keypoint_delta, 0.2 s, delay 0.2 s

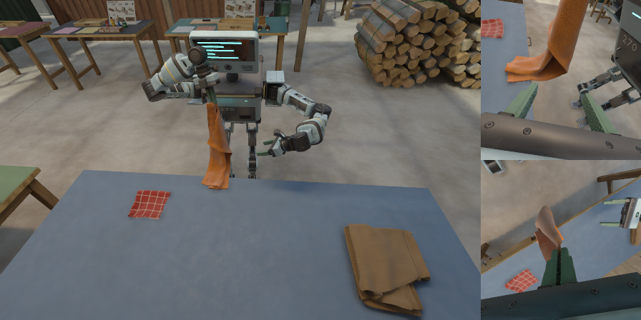R -148 552 924, 24 93 -28, 91 -32 -28, 3. L 82 745 796, -76 52 39, 46 0 89, 75. Base. Camera 1736, -3 72 69, 100 4 0

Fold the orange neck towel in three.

R499505496496501504508502517 L488506494501484511494486514 B500500500
